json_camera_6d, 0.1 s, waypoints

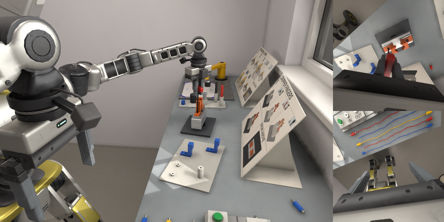R -158 110 362, 4 90 43, -30 42 -85, 110. L 140 -82 1036, 4 90 43, 84 -26 48, 17. Base. Camera 577, -4 -90 -43
{"right": {"position": [-0.158, 0.110, 0.362], "rotation": [0.953, 0.094, -0.287, -0.299, 0.425, -0.854], "gripper": 0.110}, "left": {"position": [0.140, -0.082, 1.036], "rotation": [-0.545, -0.340, 0.767, 0.838, -0.265, 0.478], "gripper": 0.017}, "base": [0.000, 0.000, 0.000]}

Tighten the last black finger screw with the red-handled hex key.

{"right": {"position": [-0.157, 0.110, 0.363], "rotation": [0.953, 0.094, -0.288, -0.299, 0.425, -0.854], "gripper": 0.110}, "left": {"position": [0.140, -0.080, 1.037], "rotation": [-0.829, -0.211, 0.518, 0.558, -0.380, 0.738], "gripper": 0.000}, "base": [0.000, 0.000, 0.000]}
